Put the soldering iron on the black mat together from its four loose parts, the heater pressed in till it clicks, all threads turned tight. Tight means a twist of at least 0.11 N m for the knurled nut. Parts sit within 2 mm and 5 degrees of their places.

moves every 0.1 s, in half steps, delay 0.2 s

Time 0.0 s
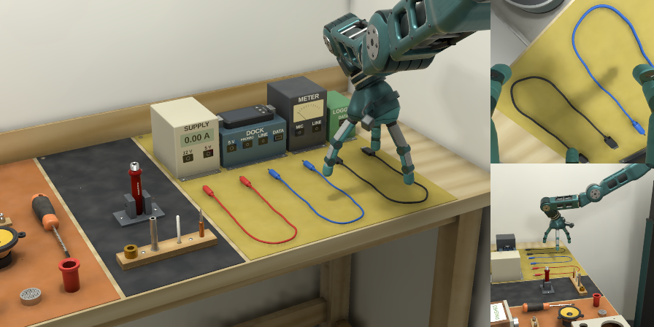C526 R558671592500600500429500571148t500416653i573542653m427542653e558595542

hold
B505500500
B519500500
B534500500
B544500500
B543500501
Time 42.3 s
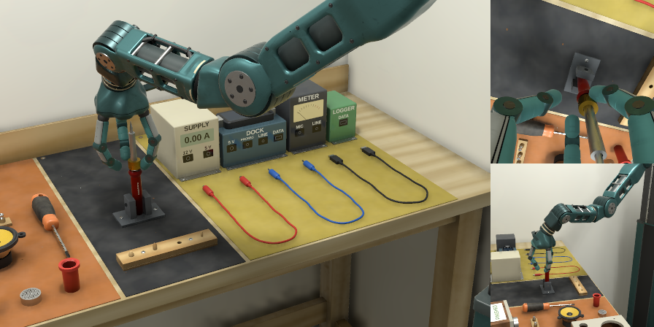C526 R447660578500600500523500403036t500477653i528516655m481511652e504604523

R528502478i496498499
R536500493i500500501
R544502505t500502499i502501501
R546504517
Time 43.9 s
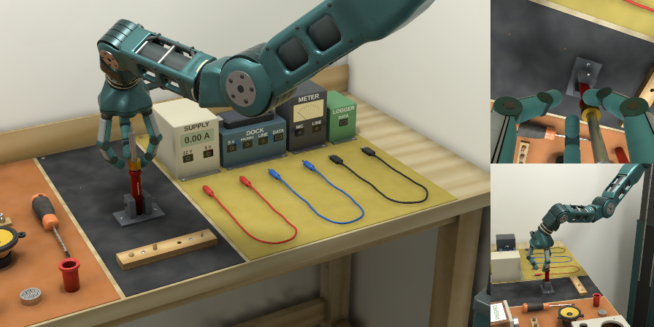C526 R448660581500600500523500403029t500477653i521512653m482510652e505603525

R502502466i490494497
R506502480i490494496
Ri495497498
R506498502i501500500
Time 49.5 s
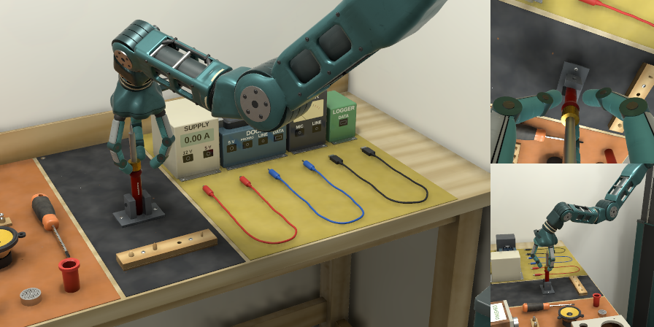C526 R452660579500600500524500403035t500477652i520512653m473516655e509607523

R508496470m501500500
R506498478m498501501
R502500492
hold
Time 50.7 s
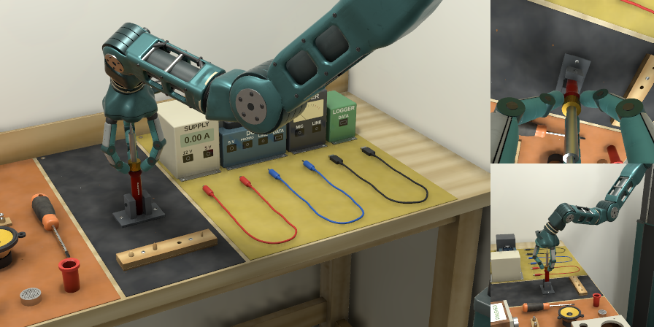C526 R451660576500600500523500403022t500481652i516509653m483510652e508609521

Rt500504498i492496496m506497497
Rt500513493i482490489m517490490
Rt500518491i478487486m520488487
hold
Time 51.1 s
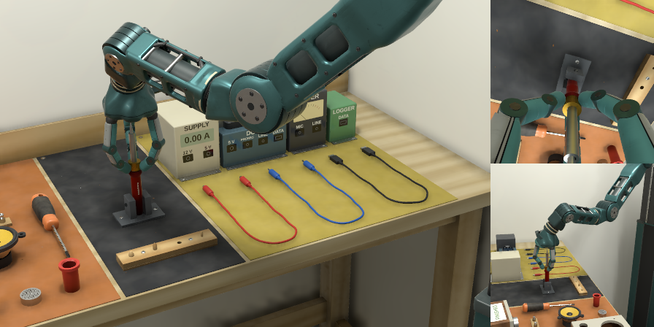C526 R451660576500600500523500403019t500482653i515509653m485509653e508609521

R500498500500502500500i478487486m520488487
R500498500500510500500t500518490i476486483m523487484
R500500500500520500500t500521489i473484481m526485482
R500498500500530500500t500522488i472484480m527485481
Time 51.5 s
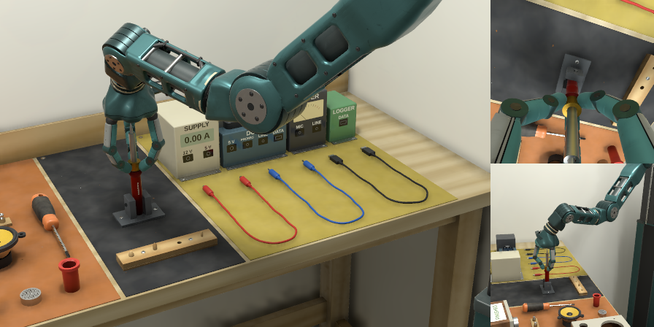C526 R451660576500600500522500402016t500484652i514508652m485508652e508609521

R500498500500536500500t500519490i475485483m524486484
R500498500500540500500t500515492i480488487m519489488
R500498500500540500500t500517491i477487485m521488486
R500498500500542500500t500519489i475485482m524486483
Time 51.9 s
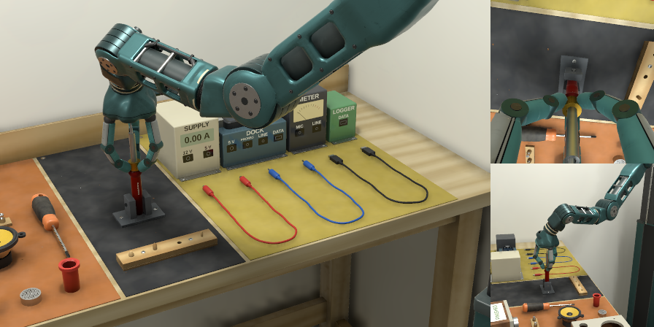C526 R451660576500600500503500400015t500484652i513508652m486508652e506606521

R500498500500542500500t500521488i473484480m526485481
R500498500500542500500
R500498500500540500500
R500498500500536500500
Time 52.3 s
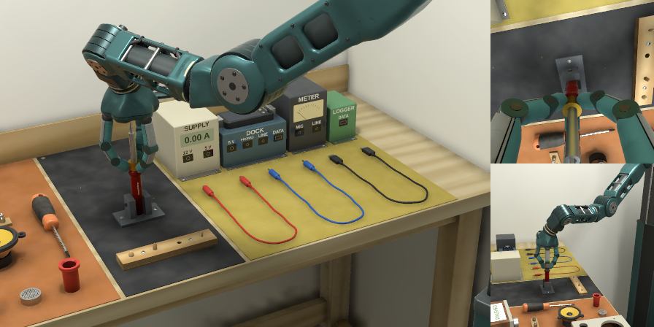C526 R451660576500600500474500403015t500484652i513508652m486508652e502601523

R500498500500528500500
R500498500500518500500
hold
hold
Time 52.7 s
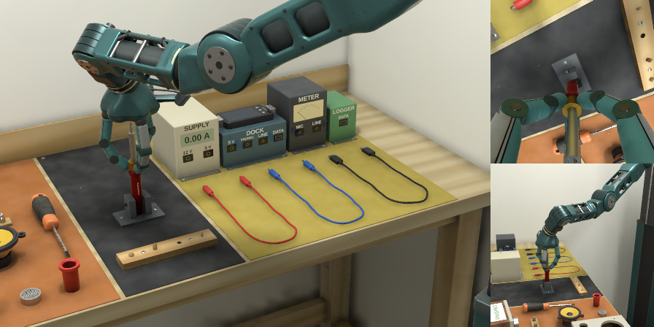C526 R451660576500600500452500412015t500484651i513508652m486508651e497594525

hold
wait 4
R500494502t500511495i485491492m514492492
R500492502t500499500i499500500m501500500
Ri501500500m499500500
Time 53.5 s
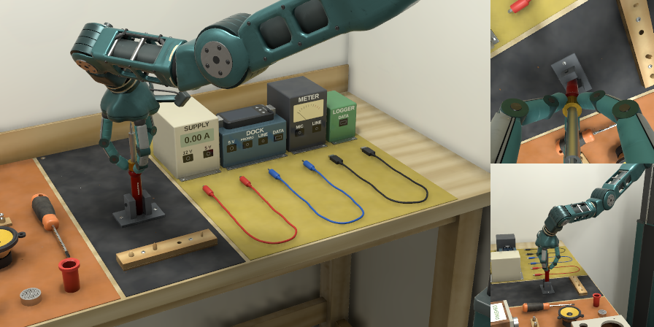C526 R451660576500600500449500414015t500484652i513508652m486508652e497593526

Rt500498500i501500500m499501500
Rt500498500i501500499m499501500
hold
Rm499500499
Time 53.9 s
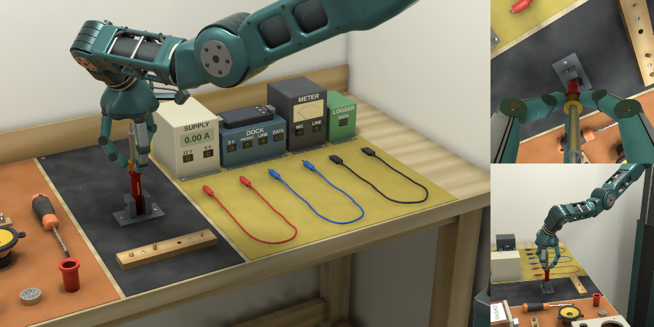C526 R450659577500600500449500414021t500482652i516509653m484509652e497593526

Ri500500499
R500502498
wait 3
R500490500t500495500i506503500m495503501
R500476500t500488500i511506500m490506501
R500452500t500483501i515509501m486508501
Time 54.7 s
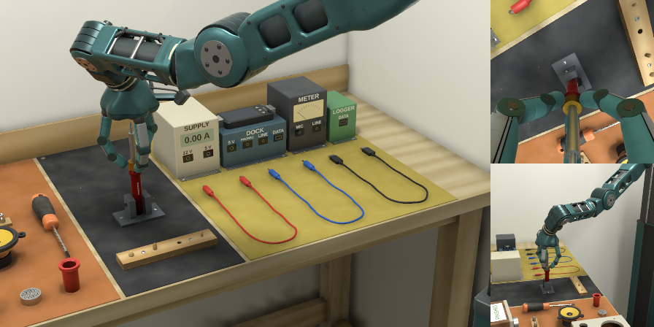C526 R451660576500600500449500414023t500481652i517510652m483510651e497593526

R502432498t500481500i516509500m484509500
R502414498t500482500i517510500m483510500
R502406500t500482500i516509500m483510500
R500410500
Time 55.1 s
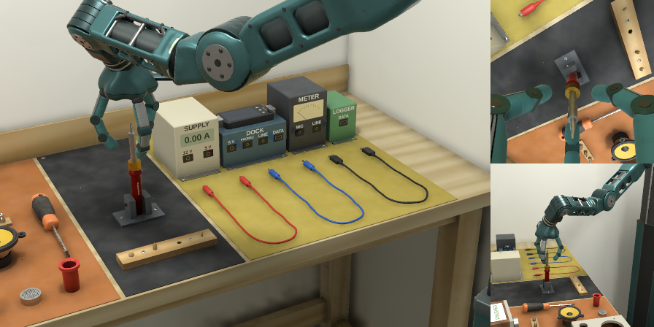C526 R451648576499600500448500414059t500461653i533519652m468519652e497594525

R500422500
R500436500i503502500
R500450500
R500468500
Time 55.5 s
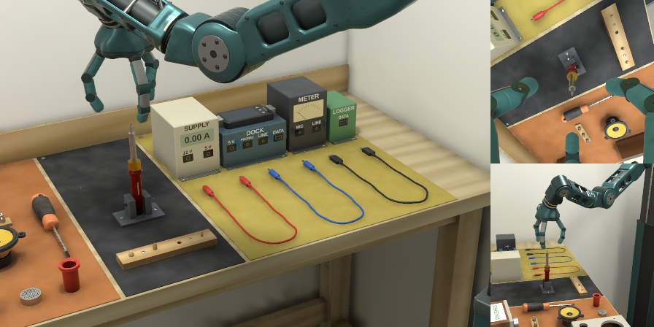C526 R451631576499600501449500414090t500446653i546526653m454527653e496591526

R500480500
R500490500
hold
hold
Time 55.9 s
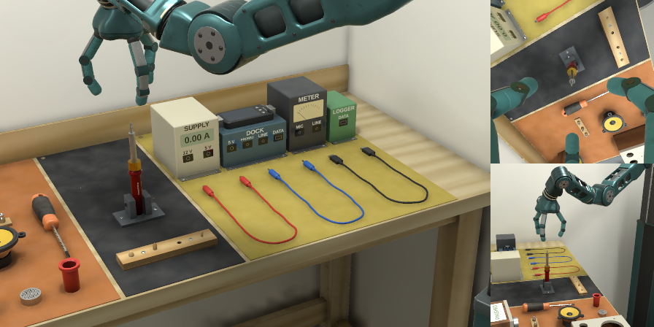C526 R451624576500600500449500414091t500446653i547527653m453527653e494588527

hold
hold
hold
hold
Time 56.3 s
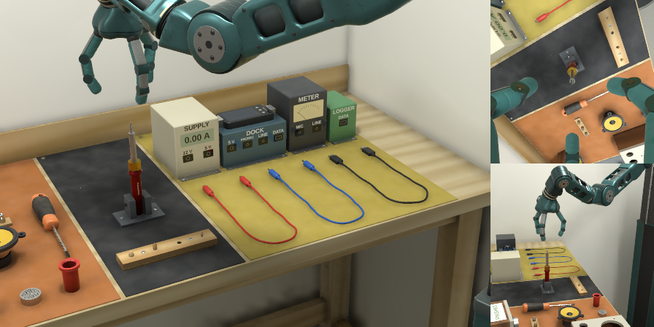C526 R451624576500600500449500414091t500446653i547527653m453527653e494588527

hold
hold
hold
hold
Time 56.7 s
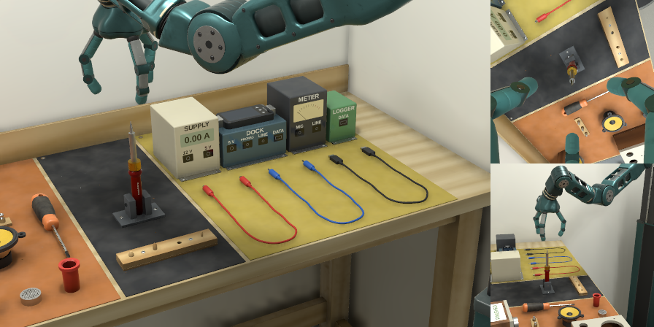C526 R451624576500600500449500414091t500446653i547527653m453527653e494588527

done
